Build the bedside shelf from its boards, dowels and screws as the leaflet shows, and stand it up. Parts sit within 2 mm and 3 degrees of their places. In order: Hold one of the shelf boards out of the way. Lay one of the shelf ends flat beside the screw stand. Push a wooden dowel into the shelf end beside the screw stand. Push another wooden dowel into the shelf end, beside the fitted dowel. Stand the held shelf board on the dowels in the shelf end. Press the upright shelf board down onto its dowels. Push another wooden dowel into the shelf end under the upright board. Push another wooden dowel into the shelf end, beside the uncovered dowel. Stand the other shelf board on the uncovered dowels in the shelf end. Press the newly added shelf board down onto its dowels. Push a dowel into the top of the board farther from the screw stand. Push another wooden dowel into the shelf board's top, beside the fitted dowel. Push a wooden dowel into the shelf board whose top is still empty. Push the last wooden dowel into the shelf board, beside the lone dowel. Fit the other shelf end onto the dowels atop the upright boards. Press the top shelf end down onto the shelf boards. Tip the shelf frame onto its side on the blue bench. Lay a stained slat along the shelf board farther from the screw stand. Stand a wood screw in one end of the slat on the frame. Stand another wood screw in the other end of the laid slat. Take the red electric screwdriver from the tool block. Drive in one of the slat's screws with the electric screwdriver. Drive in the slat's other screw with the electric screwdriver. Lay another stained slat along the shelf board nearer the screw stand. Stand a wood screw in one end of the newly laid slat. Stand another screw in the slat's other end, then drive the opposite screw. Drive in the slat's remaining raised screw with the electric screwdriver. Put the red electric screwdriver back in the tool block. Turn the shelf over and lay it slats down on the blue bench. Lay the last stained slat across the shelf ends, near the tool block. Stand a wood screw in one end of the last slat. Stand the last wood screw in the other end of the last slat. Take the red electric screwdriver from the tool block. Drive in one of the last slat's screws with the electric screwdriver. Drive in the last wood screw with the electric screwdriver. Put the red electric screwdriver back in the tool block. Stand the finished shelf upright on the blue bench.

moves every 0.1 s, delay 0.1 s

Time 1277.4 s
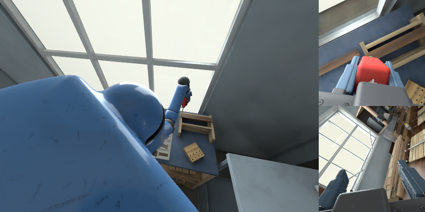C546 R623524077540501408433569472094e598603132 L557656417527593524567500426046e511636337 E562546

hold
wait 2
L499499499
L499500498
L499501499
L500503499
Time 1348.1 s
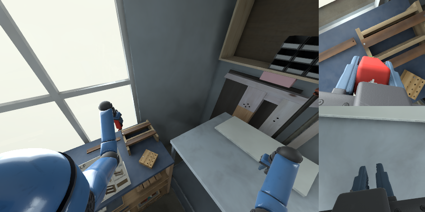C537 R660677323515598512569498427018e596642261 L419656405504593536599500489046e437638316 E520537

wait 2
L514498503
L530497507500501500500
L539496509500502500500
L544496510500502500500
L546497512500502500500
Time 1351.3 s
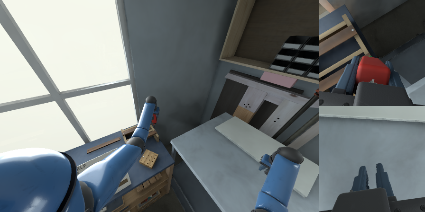C537 R660677322515598512569498427018e596642261 L491660425507593535598500480046e470625329 E520537

hold
L499499499
L499500499
L500501499
L500502499
L500505499
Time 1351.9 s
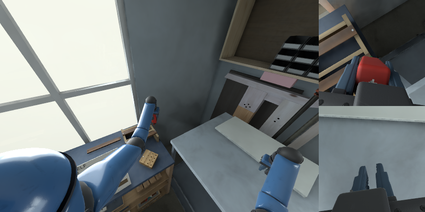C537 R660677322515598512569498427018e596642261 L490660426507593535598500480046e470626329 E520537

L500506500
L500507500
hold
hold
hold
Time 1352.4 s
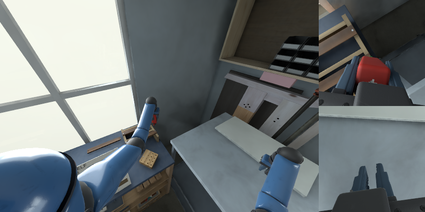C537 R660677323515598513569499427018e596642262 L491661426507593536598500480046e470626330 E520537

L500505499500501499500
hold
L500505500
hold
L500505500499500500500
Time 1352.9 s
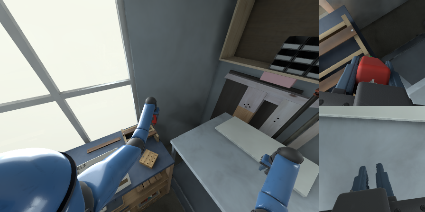C537 R660677323515598513569499427018e596642262 L491661426508593536598500479046e470626330 E520537

hold
hold
L500504500
L501503500
hold
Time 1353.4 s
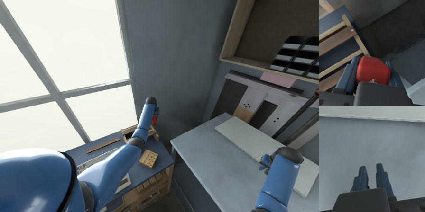C537 R660677323515598513569499427018e596642262 L490661426507593536598500479046e470626330 E520537

L502503500
L501504500
L501505500
L500506499
L500506500
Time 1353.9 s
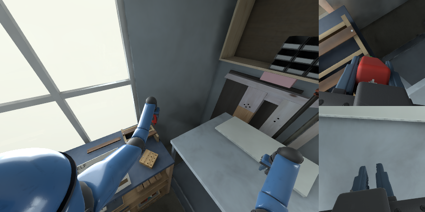C537 R660677323515598513569498427018e596642262 L491661426507593536598500479046e470626330 E520537

L500507500
hold
hold
L499508501
hold
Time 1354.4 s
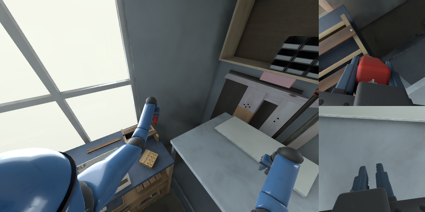C537 R660677323515598513569499427018e596642262 L491661426508593535598499480046e470626330 E520537

hold
L499508500
hold
L499508501
hold
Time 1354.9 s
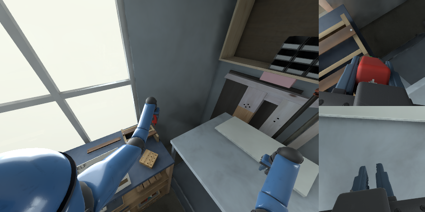C537 R660677323515598513569499427018e596642262 L491661426508593535598499480046e470626330 E520537

hold
hold
hold
hold
L499504501
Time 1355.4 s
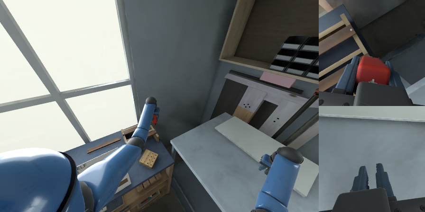C537 R660677323515598513569499427018e596642262 L491662426508593535598499480046e470626330 E520537

L499502501
hold
hold
L498503500
L498504500
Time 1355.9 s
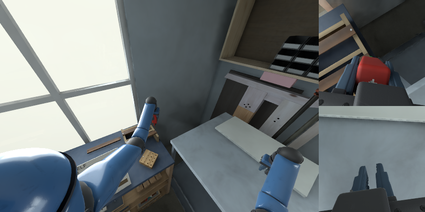C537 R660677322515598513569498427018e596642261 L491662426508593535598499480046e470626330 E520537

L499505501
L499505501
hold
L499506501
hold
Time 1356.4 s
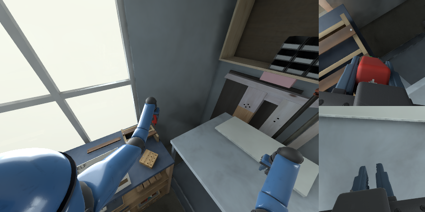C537 R660677323515598513569499427018e596642262 L491662426508593535598499480046e470626330 E520537

hold
L499507501
hold
hold
L498508501
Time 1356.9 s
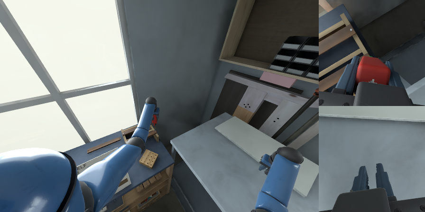C537 R660677323515598513569499427018e596642262 L491662426508593535598499480046e470626330 E520537

hold
hold
hold
hold
L499507501
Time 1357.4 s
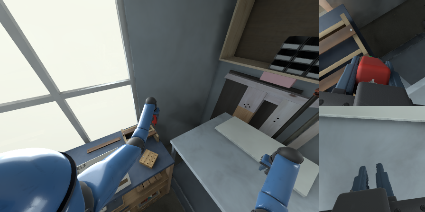C537 R660677323515598513569499427018e596642262 L491662426508593535598499480046e470626330 E520537

hold
L499507501
L499508502
hold
L499509502
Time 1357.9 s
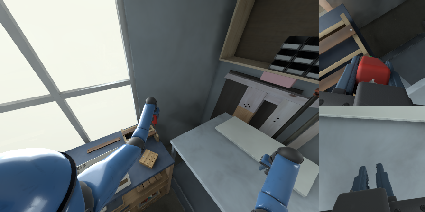C537 R660677323515598513569499427018e596642262 L491662426508593535598499480046e470625330 E520537

L499510502
hold
L498511501
L498512502
hold
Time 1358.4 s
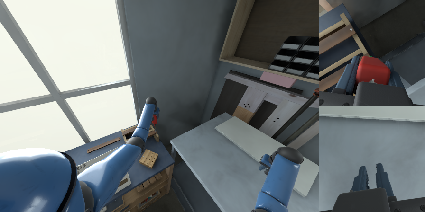C537 R660677323515598513569499427018e596642262 L491662427508593535598499480046e470625331 E520537

L499513502
L499513502
L499514502
hold
L499515502
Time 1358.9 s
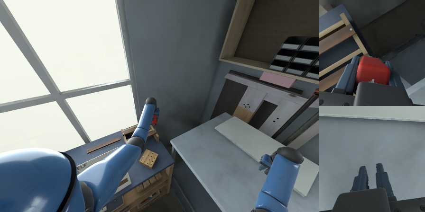C537 R660677323515598513569499427018e596642263 L491663427508593535598499480046e470625331 E520537

L499515503
L499516503
hold
L498517503
hold
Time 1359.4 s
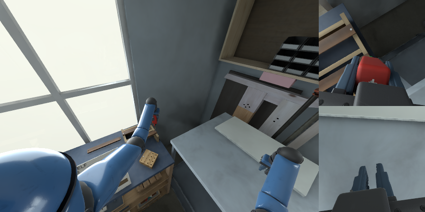C537 R660677323515598513569499427018e596642263 L491663427508593535598499480046e470625332 E520537

L499517503
L499518503
hold
L498518503
L498519503
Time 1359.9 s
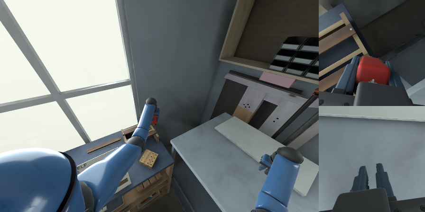C537 R660677323515598513569499427018e596642263 L491664428508593535598499480046e470625332 E520537

hold
hold
L499518503
L499518503
L499518503
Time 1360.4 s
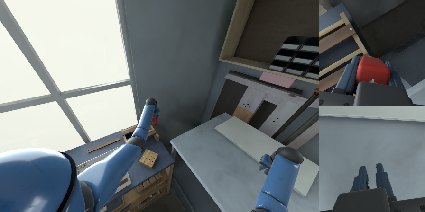C537 R660677323515598513569499427018e596642263 L491664428508593535598499480046e470625332 E520537

hold
hold
L499518503
hold
hold
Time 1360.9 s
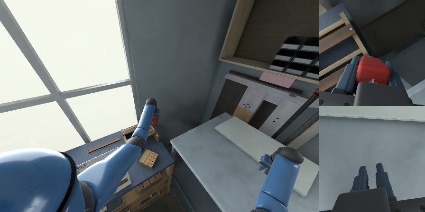C537 R660677323515598513569499427018e596642263 L491664428508594535598499481046e470625332 E520537

hold
hold
L498517503
hold
L499517503
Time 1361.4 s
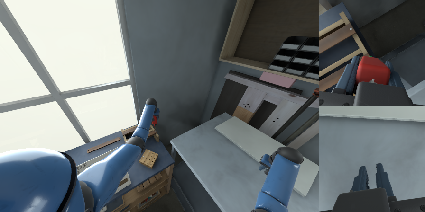C537 R660677323515598513569499427018e596642263 L491665427508594534598499481046e470625332 E520537

L499517503
hold
hold
hold
hold
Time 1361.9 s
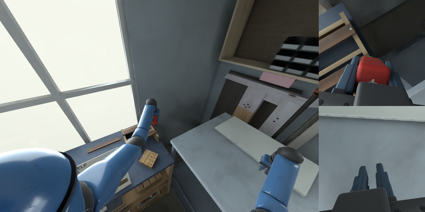C537 R660677323515598513569499427018e596642263 L491665428508594534598499481046e470625332 E520537

hold
L499518502
L499519502
hold
L499519503
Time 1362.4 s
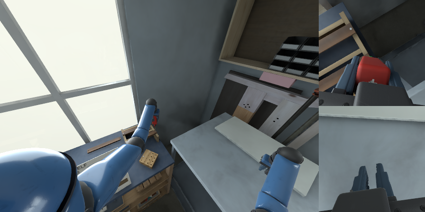C537 R660677323515598513569499427018e596642263 L491665428508593535598499481046e470625332 E520537

hold
L499520503
hold
hold
hold
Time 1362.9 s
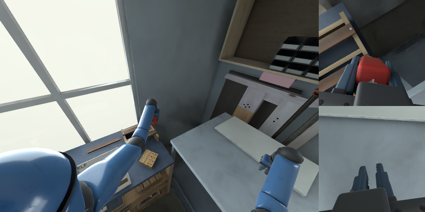C537 R660677323515598513569499427018e596642263 L491666428508593535598499481046e470625332 E520537

hold
hold
L499519503
hold
L498519503
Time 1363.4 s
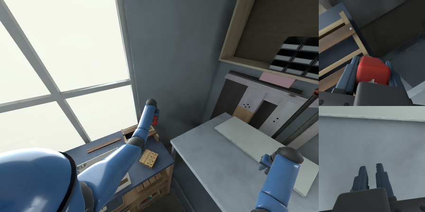C537 R660677323515598513569499427018e596642263 L491666428508593535598499481046e470625332 E520537

hold
L499519503
L499519503
hold
L499519503
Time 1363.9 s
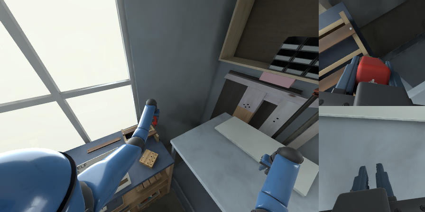C537 R660677323515598513569499427018e596642263 L491666428508593535598499481046e470625332 E520537

hold
L499520503
hold
hold
hold
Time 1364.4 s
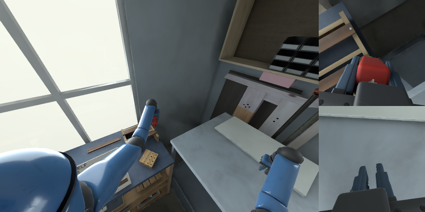C537 R660677323515598513569499427018e596642263 L491666428508594535598499481046e470625332 E520537

hold
L499520503
hold
hold
hold
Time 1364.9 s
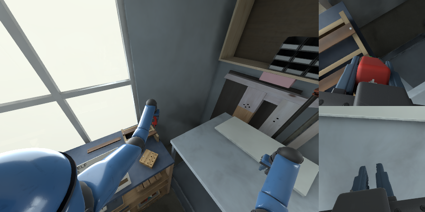C537 R660677323515598513569499427018e596642263 L491667428508594535598499481046e470625332 E520537

L499520502
hold
L499520503
hold
hold
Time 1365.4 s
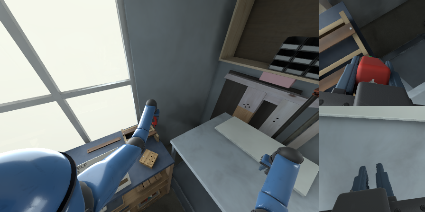C537 R660677323515598513569499427018e596642263 L491667428508593535598499481046e470625332 E520537

hold
L499521503
L499522503
hold
hold
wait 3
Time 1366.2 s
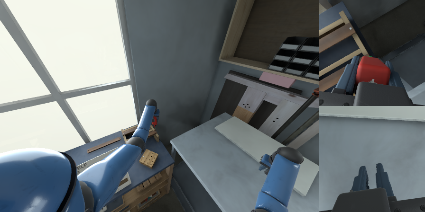C537 R660677323515598513569499427018e596642263 L491667428508593535598499481046e470625332 E520537

hold
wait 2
L498516502
L498510501
L499504500
L499497500
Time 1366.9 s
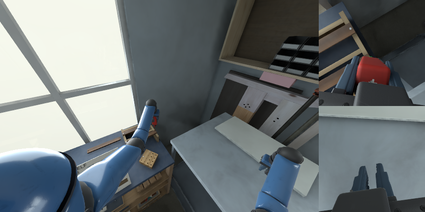C537 R660677323515598513569499427018e596642262 L491666426508593535598499481046e469626330 E520537

L499488499
L499479499
L499475498
L500477498
L500486499
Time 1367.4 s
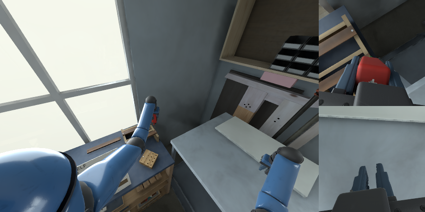C537 R660677322516598513569498427018e596642261 L491657426508593535598500479046e470625330 E520537

hold
hold
hold
hold
hold
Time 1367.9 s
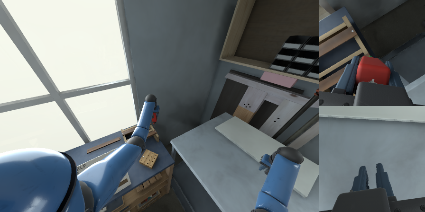C537 R660677322515598512569498427018e596642261 L491657425508593535598500479046e470625330 E520537

L487498492500498500500
L474497485500497500500
L466497481500496500500
L462497479500495500500
L460497477500495500500
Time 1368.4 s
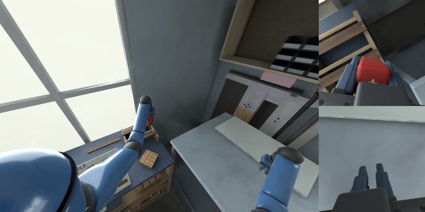C537 R660677322515598512569498427018e596642261 L479656419506593536599500484046e465630326 E520537

L459497476500495500500
L458497475500495500500
L458496474499495500500
L458496475499495500500
L457497475500495500500
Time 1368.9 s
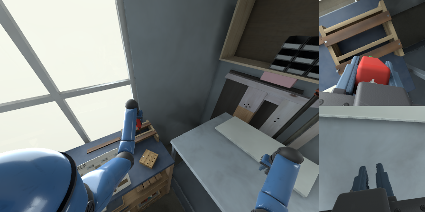C537 R660677322515598512569498427018e596642261 L456654406503593536600499494046e456640317 E520537

L457497475500495500500
L457497475500495500500
L459498476500495501500
L463500479500495501500
L476505487
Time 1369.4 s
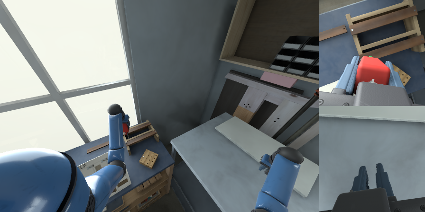C537 R660677322515598512569498427018e596642261 L433654393499593536600500503046e446646309 E520537

L490509494499499500500
L498507499
hold
hold
hold
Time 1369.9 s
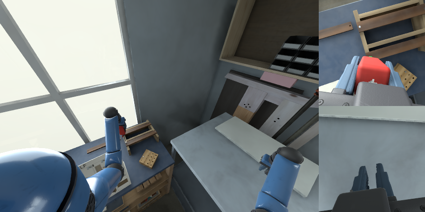C537 R660677322515598512569498427018e596642261 L429657390498593536600500505046e444648305 E520537

L500499499
L500501500501500500500
L500502500
L500502500
L500502500
L500502500
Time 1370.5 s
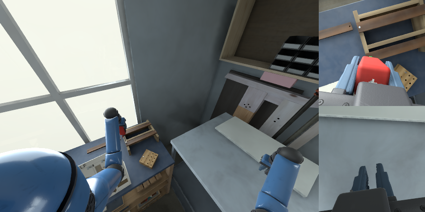C537 R660677322515598512569498427018e596642261 L429658391499593536600500505046e444648305 E520537

hold
hold
hold
L500499499
L500500499
L500502499
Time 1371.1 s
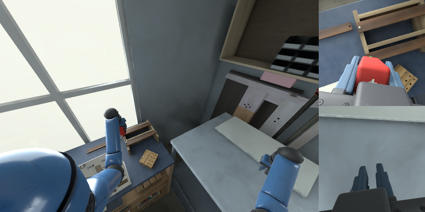C537 R660677322515598512569498427018e596642261 L429659391498593536600500505046e444648304 E520537

L500503499
L500503500
L500504500
hold
hold
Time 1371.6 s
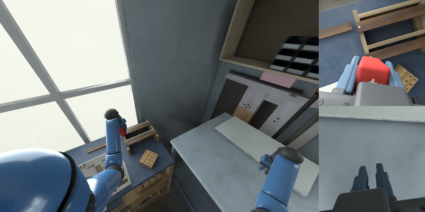C537 R660677323515598513569499427018e596642262 L429660391498593537600500505046e444649304 E520537

L499504501
hold
hold
hold
hold
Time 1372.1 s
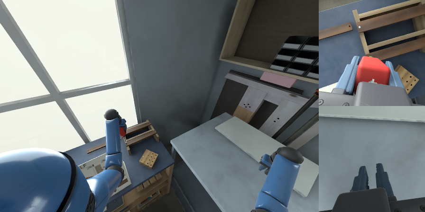C537 R660677322515598512569498427018e596642261 L428661391498593537600500505046e444649304 E520537

hold
hold
hold
hold
L500502500
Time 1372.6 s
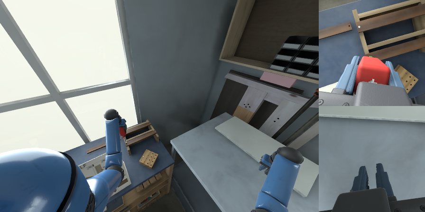C537 R660677322515598513569498427018e596642261 L429661391499593537600499505046e444649304 E520537

hold
hold
L501502500
L501503500
L500504501
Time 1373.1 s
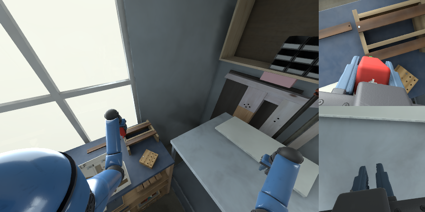C537 R660677322515598513569498427018e596642262 L429661391498593537600500505046e444649304 E520537

hold
L499505500
hold
L500506501
L500506501
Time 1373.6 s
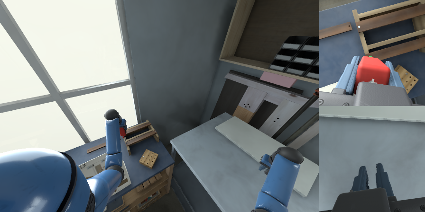C537 R660677323515598513569499427018e596642262 L429661392498593537600500505046e444649304 E520537

hold
hold
L500506501
L500507501
hold
